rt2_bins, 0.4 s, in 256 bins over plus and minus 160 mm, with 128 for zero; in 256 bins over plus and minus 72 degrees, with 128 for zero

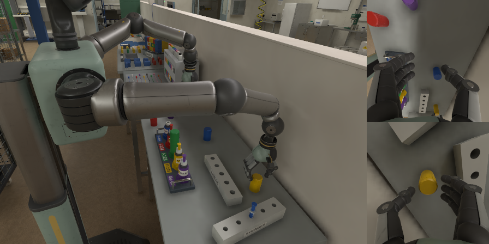R 666 -278 86, -3 2 -100, -91 42 4, 55, tips 0 -36 144, 23 35 146, 0 36 146, -23 35 146. L 621 298 220, 1 0 -100, 99 -13 1, 56, tips 0 38 145, 23 -36 147, 0 -36 147, -23 -36 147. Base. Camera 84 -775 721, 37 79 -49, 91 -41 2

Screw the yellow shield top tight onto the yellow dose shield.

0 128 128 116 128 128 128 162 128 122 130 128 130 129 128 129 129 128 130 129 128 128 128 128 128 128 143 128 128 128 128 128 128 128 128 128 128 128 128 128 128 128
